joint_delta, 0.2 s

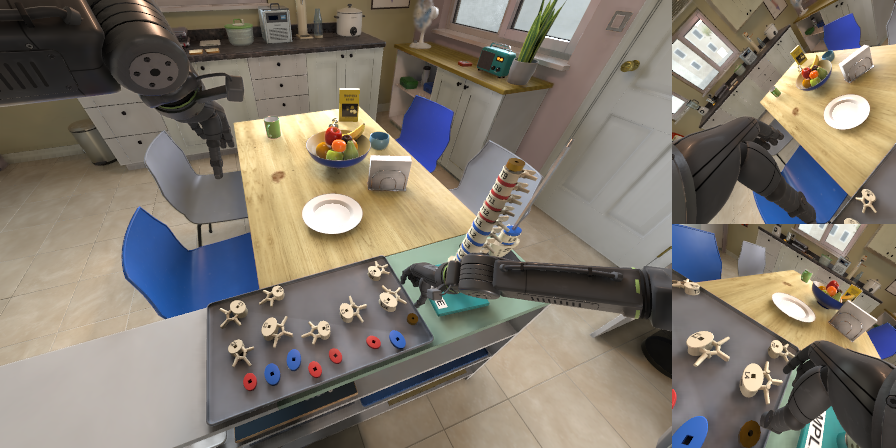R joints 73 70 -108 113 40 -28 65, 462 -243 83, -6 23 -97, 98 19 -1, 37, tips 12 5 104, 12 73 105, 5 37 62, -8 34 56, -18 33 49. L joints 132 35 -115 101 90 -67 65, 556 119 434, 0 0 -100, -100 0 0, 81, tips 13 10 103, 18 -89 104, 3 -90 105, -11 -90 102, -24 -88 86. Torso joints 739. Base. Head -8 44. Camera 136 -12 663, 71 -10 -70, -14 -99 0

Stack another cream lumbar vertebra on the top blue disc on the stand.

R500436499465482487516501t500500500i500500500m500500500r500500500l501500499 L501501501501501499500500 B500500500 E500500
